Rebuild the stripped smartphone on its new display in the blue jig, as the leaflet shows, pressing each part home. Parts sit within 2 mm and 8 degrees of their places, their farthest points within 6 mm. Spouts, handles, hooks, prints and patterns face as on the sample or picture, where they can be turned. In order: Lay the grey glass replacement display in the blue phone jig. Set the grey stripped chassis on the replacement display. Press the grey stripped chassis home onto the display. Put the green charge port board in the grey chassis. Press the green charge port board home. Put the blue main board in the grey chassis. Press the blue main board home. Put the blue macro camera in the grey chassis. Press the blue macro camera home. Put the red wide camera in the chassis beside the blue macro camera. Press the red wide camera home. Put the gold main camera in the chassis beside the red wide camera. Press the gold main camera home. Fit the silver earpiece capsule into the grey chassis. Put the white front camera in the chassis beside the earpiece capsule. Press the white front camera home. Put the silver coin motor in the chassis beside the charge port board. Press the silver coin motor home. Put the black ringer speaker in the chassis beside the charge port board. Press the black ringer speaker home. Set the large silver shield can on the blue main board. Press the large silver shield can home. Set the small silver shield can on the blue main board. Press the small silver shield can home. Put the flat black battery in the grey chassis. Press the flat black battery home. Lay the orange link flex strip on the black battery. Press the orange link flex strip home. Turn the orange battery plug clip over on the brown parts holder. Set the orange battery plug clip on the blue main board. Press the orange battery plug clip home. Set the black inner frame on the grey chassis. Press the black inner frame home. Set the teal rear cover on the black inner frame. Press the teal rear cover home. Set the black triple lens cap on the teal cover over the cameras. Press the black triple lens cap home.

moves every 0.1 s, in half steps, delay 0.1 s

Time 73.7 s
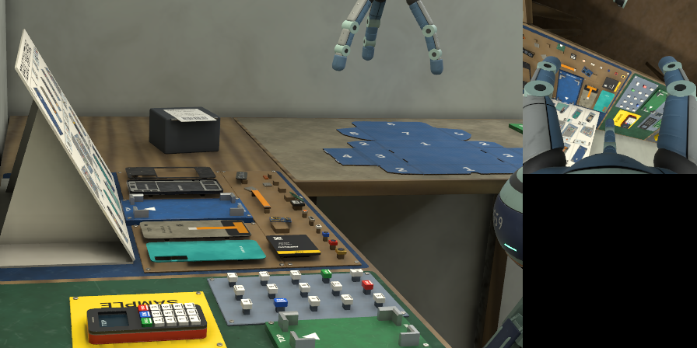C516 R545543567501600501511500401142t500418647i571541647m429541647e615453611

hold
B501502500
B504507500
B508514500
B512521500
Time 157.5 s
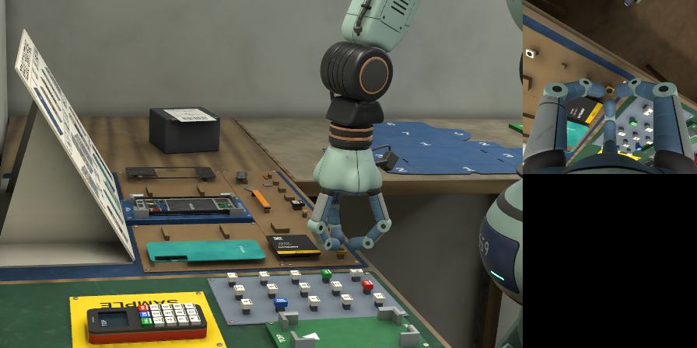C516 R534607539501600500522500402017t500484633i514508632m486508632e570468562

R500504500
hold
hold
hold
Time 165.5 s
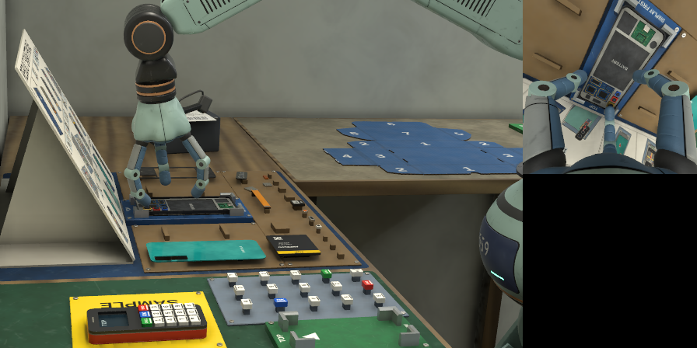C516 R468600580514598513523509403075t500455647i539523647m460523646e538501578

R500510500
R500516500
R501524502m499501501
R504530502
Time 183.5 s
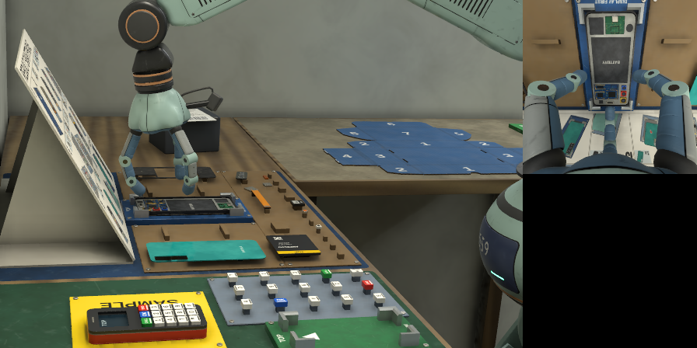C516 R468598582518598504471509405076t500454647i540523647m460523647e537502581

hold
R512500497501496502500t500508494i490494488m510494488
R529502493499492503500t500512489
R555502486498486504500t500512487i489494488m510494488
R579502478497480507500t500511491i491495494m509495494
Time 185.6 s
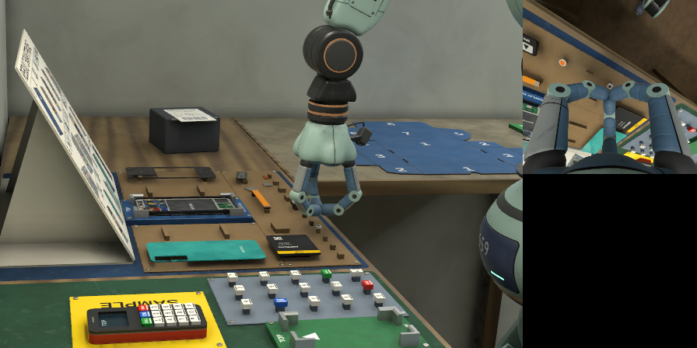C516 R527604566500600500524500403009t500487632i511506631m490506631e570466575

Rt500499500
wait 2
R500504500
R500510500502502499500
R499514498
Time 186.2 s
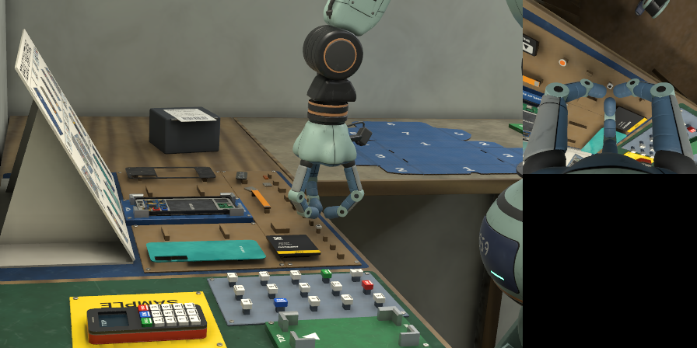C516 R527604566500600500524500403013t500486632i513507633m488507632e570466575

R499516498500502500500
R500514500
R503510501
R500506500
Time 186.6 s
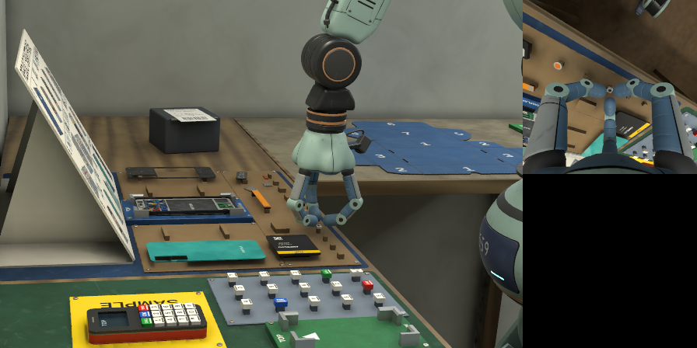C516 R527607565501600501522500403013t500486632i513507633m488507632e567468574

R500504500
hold
R500502500
hold
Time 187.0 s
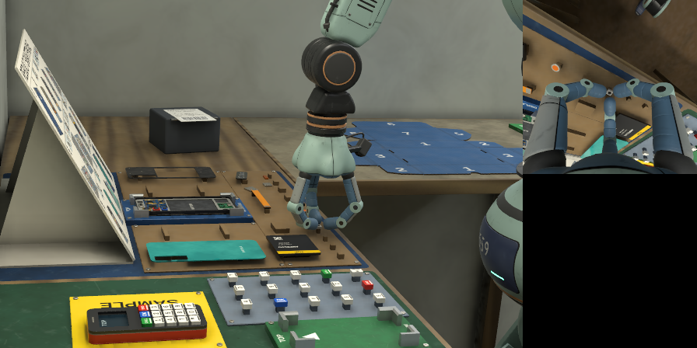C516 R527608565501600501522500403013t500486632i513507633m488507632e566468574

hold
Rt500505500i496498500m504498500
hold
Rt500505500i495498500m504498500
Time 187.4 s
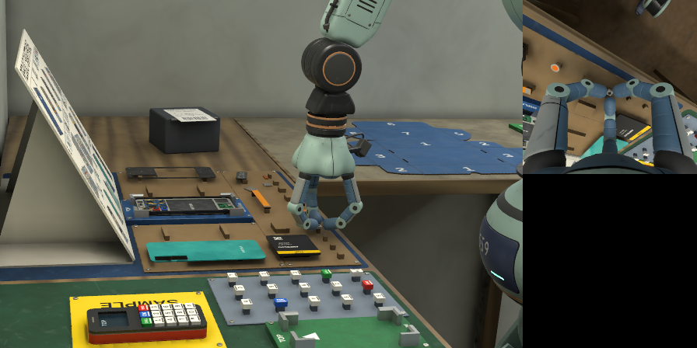C516 R527608565501600501522500403009t500488633i511506633m489506632e566468574

Rt500505500i495497500m504497500
Rt500502500i498499500m502499500
Rt500501499i498499498m501499498
hold
hold
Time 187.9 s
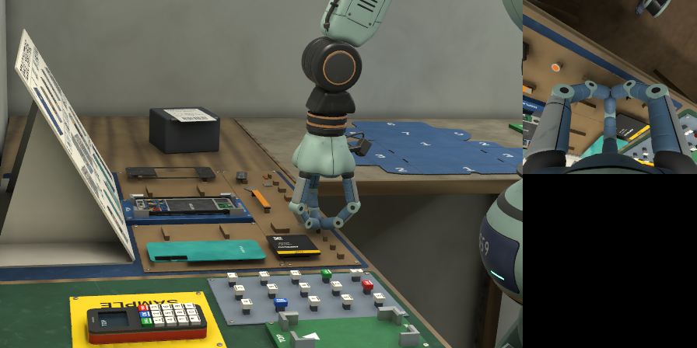C516 R527608565501600501522500403004t500491633i509505634m491505633e567468574

Rm502499499
hold
hold
R500492500
R499482498
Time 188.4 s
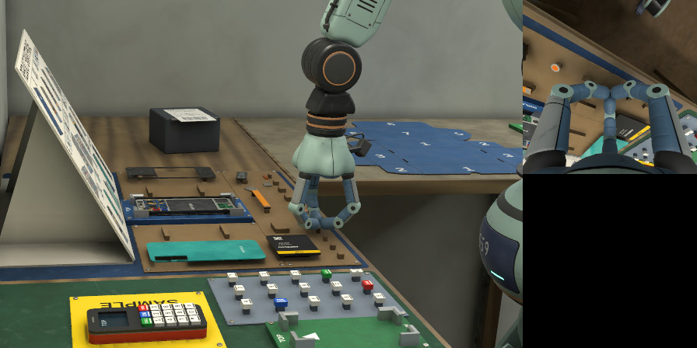C516 R527608565501600501522500403004t500491633i509505633m491505633e567468574

R493476500
R483476504501500502500
R462484510
R438494518501500502500
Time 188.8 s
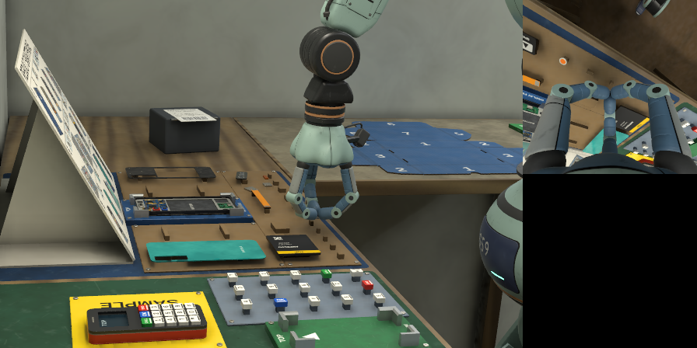C516 R524603566500600501522501403004t500491633i509505633m491505633e569467575

R413500523502500503500
R398500526502500503500
R392500529502500503500
R391500530503500505500
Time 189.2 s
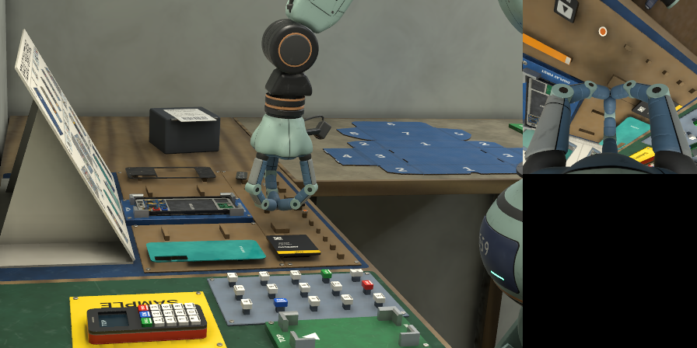C516 R508603570499600502522502403004t500491633i509505633m491505633e562472576

R390500528503500505500
R390500528503500505500
R390502528503500505500
R390502528503500505500
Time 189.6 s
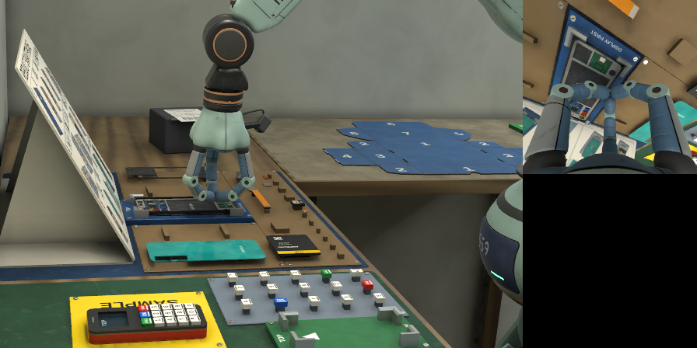C516 R484603577497600504522505403004t500491633i509505633m491505633e551482579

R400500526502500506500
R414500522502500506500
R439500516
R462500510i499500499m503499498
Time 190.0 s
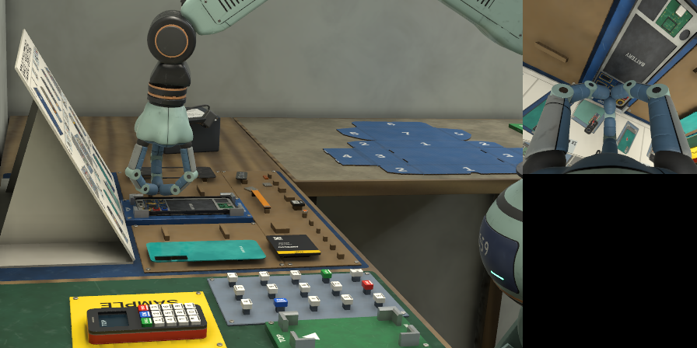C516 R460603583494600506522507403004t500491633i509505633m491505633e539499581

R483500504
R496500500501500502500
hold
hold
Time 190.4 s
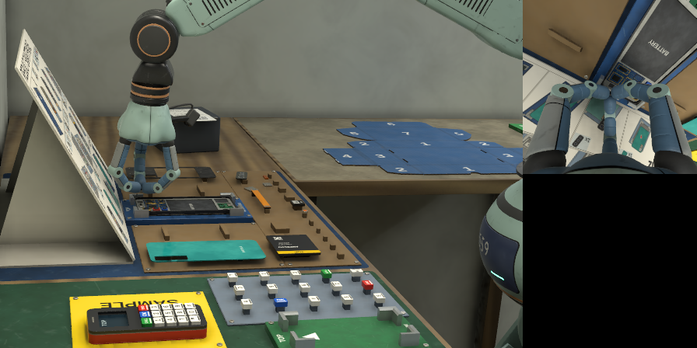C516 R457603584493600506522508403004t500491633i509506633m491505632e538500581

hold
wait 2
R502506499
R501510497498502501500
R499512498
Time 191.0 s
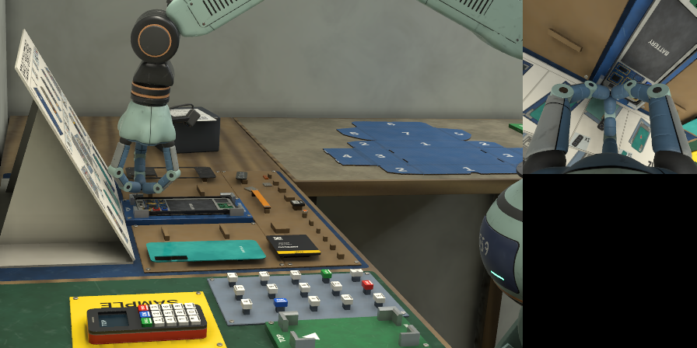C516 R457604584493600506522508403004t500491633i509506633m491505632e538500581

R500512500
R500512500
R500508500
R500504500
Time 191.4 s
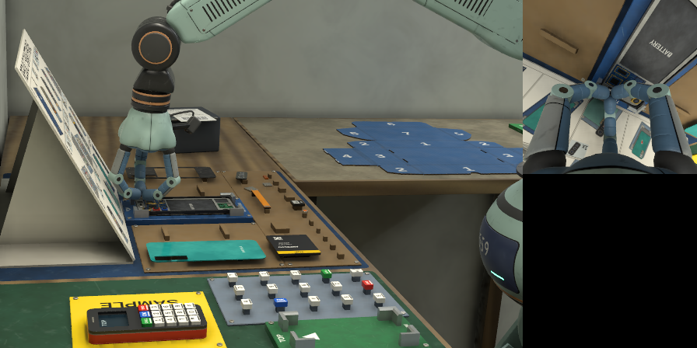C516 R457606584492600506521507403004t500491633i509506633m491505632e538502581

R500502500
hold
hold
Ri499499500m501500499
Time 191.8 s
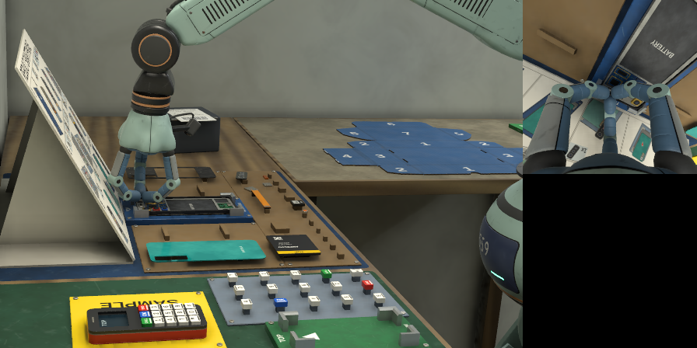C516 R457607584492600506521507403004t500491633i509506633m491505632e538502581

Rt500500499
Rt500499500i501501500m499501500
Rt500496500i503502499m497502500
Rt500496500i504502499m496502500
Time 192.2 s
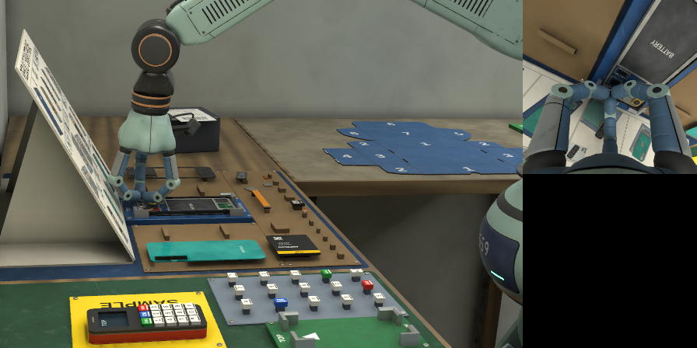C516 R457607584492600506521507403005t500490632i509506633m491506632e538502581

Rt500496500i503501500
hold
hold
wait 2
R508482502t500488500i510506500m489506500
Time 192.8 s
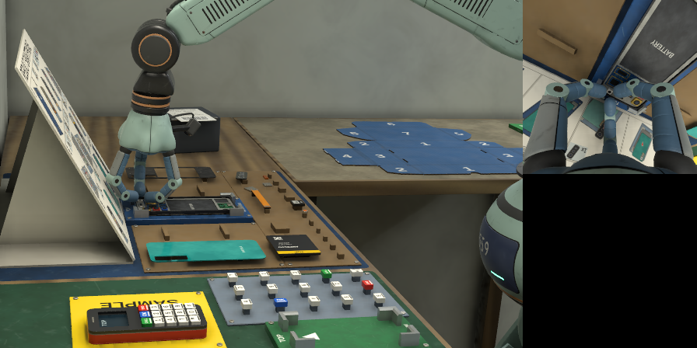C516 R457607584492600506521507403013t500486632i513507632m488508632e538502581

R514464503t500481503i521512508m479512508
R509466506501500497500t500477511i525515514m475514515
R501480509503500491500t500479513
R509488518505500482500t500486510
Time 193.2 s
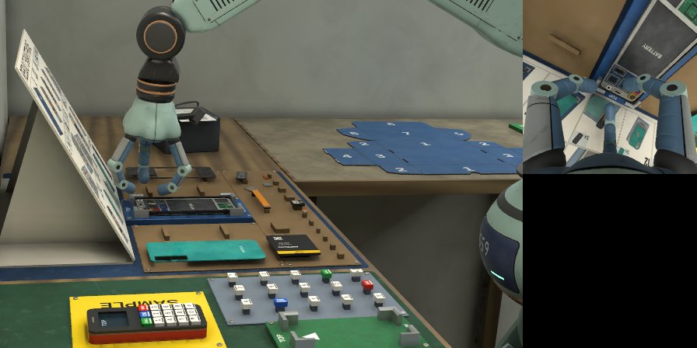C516 R459601584493600506521507403051t500468637i530517640m470517640e540498582

R525492527508502476500
R527494528508502476500
R521498522505500482500
R512502511503500491500
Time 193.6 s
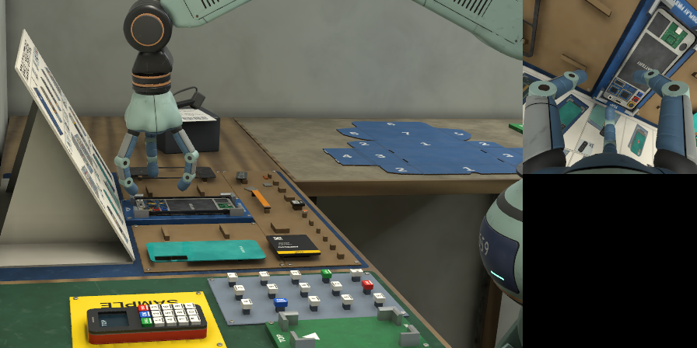C516 R463599589508599511522509403075t500455647i539523646m461523647e538502583

R503500505
hold
hold
hold
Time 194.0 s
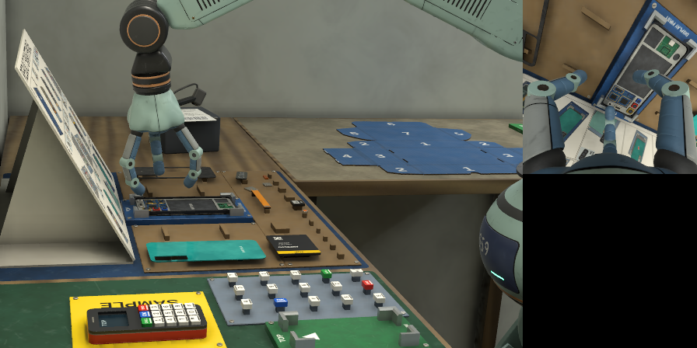C516 R465599591512598512522509403075t500454647i539523646m461523647e537503583

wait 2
R500504500499500498500
R500510500501498497500
R500512500
R500510500
R500508500
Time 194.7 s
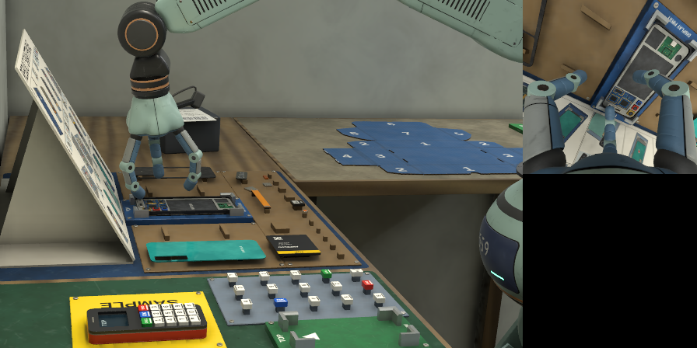C516 R465601591514598513523509403075t500454647i539523646m461523647e536505583

R500510500
R501516502m499500500
R503524501
R503530501m497501501
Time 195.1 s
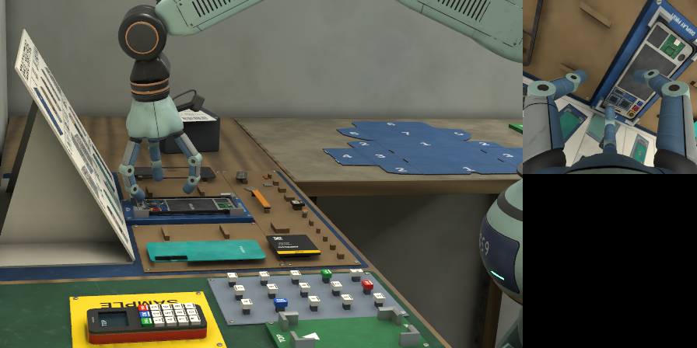C516 R464602591512599512523509403073t500454647i539523646m463522646e536505583

R504534502m496502502
R505534504
Rm493504505
R506530506m491505506
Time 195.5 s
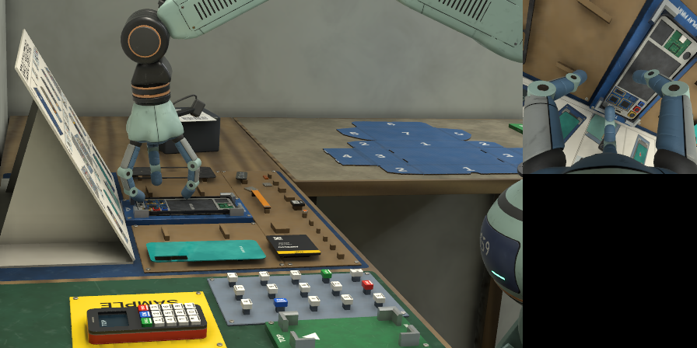C516 R464603590510599511523508403071t500454647i539523646m465520642e536505583

R506528506m490505506
R508520505m489506507
R507508503m488506507
R505498504m487506506
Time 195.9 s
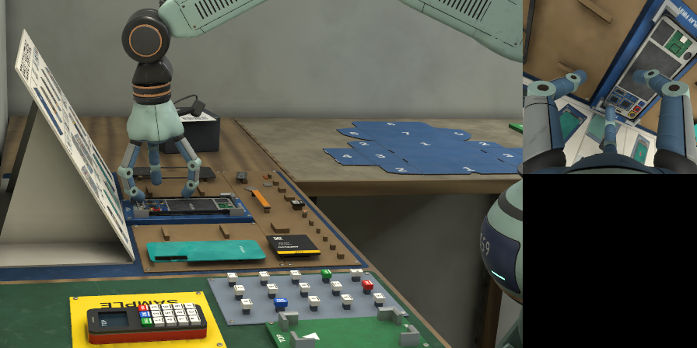C516 R464603591510599510523508403072t500454647i539523646m465521644e536505584

R503490501
R502488499m489505502
R499488498502500496500m492503500
R500492500m496502499
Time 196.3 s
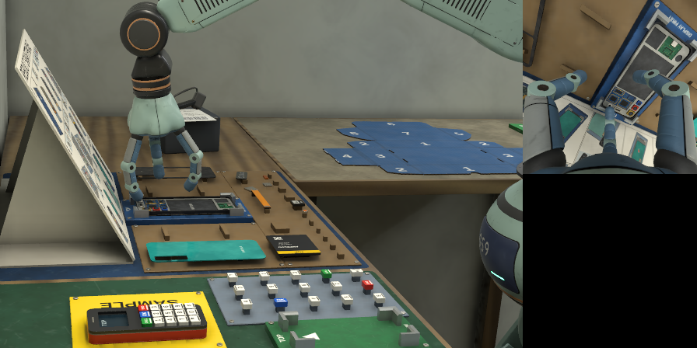C516 R465600591513598512523509403080t500454647i539523646m454526650e537504583

Rm505497497
R500500500m508496497
Rm507497498
hold
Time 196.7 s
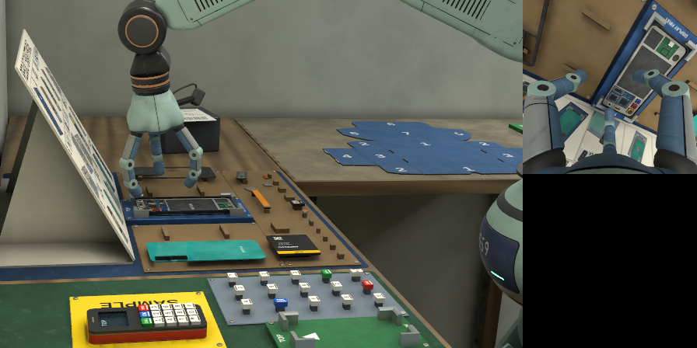C516 R465599591514598512523509403078t500454647i539523646m457524648e536504583

hold
Rm501499500
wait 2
R513500499t500508494i490494488m510494489
R529500498498500501500t500512489m511494488
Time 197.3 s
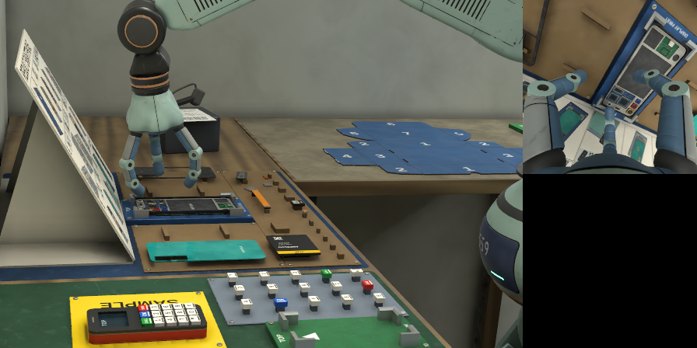C516 R465599591514598512523509403074t500455647i539523646m461522647e536504583

R553500494496500505500t500512487i490494488m511494487
R576500492494498506500t500511491i491495494m509495493
R593500490494498506500i491494498m509495497
R601500487494498506500i490494499m510494499
